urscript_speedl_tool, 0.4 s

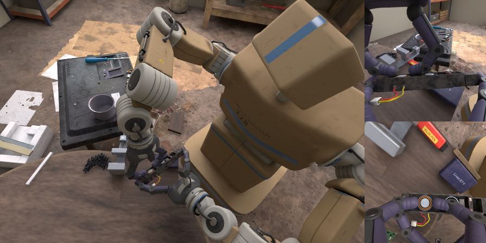R -31 532 184, 14 98 -16, 75 0 66, 20, tips 0 -19 130, 0 18 131. L 2 535 204, -59 40 70, 76 0 65, 126, tips 0 88 137, 0 -85 138. Camera 1121, 10 82 57, 99 -13 0

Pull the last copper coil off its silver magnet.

speedl(in_tool([-0.003, 0.000, 0.004, 0.00, 0.00, 0.00]), a=5) # right
rq_move(220) # right
set_thumb([0.000, -0.002, 0.000]) # right
set_index([0.000, -0.002, 0.000]) # right
speedl(in_tool([0.000, 0.000, 0.000, 0.00, 0.00, 0.00]), a=5) # left
rq_move(0) # left
set_thumb([0.000, 0.000, 0.000]) # left
set_index([0.000, 0.000, 0.000]) # left
